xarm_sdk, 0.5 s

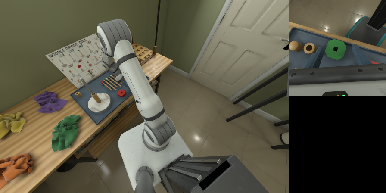R 502 -31 72, -48 -46 -75, -69 73 -1, 71. Base. Camera -14 117 673, 48 -26 -84, -47 -88 0
arm.set_servo_cartesian([501.6, -30.8, 71.6, -179.6, -41.8, -136.8])
arm.set_gripper_position(550)
base.move(0.0, 0.0, 0.0)

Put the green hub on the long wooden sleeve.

arm.set_servo_cartesian([499.1, -41.9, 61.4, -179.6, -42.0, -159.0])
base.move(0.1, 0.0, 0.0)
